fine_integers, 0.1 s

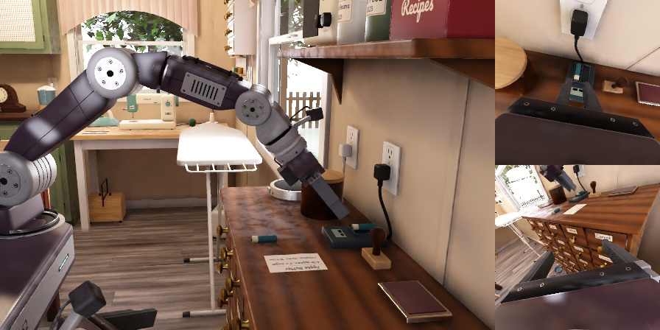R 379 -187 -8, 66 67 -34, 69 -72 -6, 110. L 686 81 66, 64 -3 -77, -5 -100 0, 26. Camera 403 -694 348, 13 96 -24, 99 -13 1
37875,-18692,-844,-20984,-7946,-14248,11000,68556,8071,6567,29390,-656,10566,2617

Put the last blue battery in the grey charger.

37901,-18674,-847,-21010,-7945,-14259,11000,62850,8069,6863,29712,-380,9788,3379
